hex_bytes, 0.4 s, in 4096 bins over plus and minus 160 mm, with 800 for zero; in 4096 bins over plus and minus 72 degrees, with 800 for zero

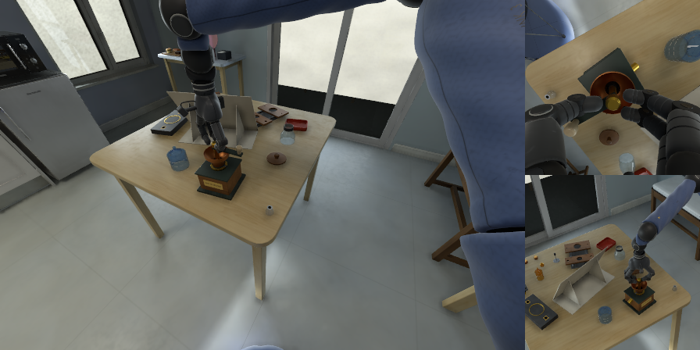R -159 374 555, -1 100 1, -55 -1 84, 28, tips 0 -26 158, 15 25 160, -15 24 160. Base. Camera 555, 0 68 74, 100 0 0

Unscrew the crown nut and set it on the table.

8077FC7F68008029C1E2780082080080079A80A8007987FF800800800
